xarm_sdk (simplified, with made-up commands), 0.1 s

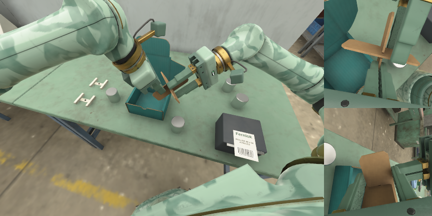R 413 -149 165, 1 87 -50, 1 50 87, 45. L 434 -109 161, 0 -50 -87, -100 0 0, 2. Base. Head -20 54. Camera 189 -25 421, 55 -20 -81, -34 -94 0
right.set_servo_cartesian([412.9, -148.7, 164.8, 119.8, -0.2, 179.3])
right.set_gripper_position(350)
left.set_servo_cartesian([434.1, -109.0, 160.9, 179.9, -30.1, -89.7])
left.set_gripper_position(16)
base.move(0.0, 0.0, 0.0)
head.move(-19.9, 54.1)

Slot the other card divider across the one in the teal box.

right.set_servo_cartesian([412.6, -152.1, 159.0, 120.2, -0.6, 179.2])
right.set_gripper_position(305)
left.set_servo_cartesian([434.4, -108.5, 162.3, 180.0, -30.4, -89.6])
left.set_gripper_position(0)
base.move(0.1, 0.0, 0.0)
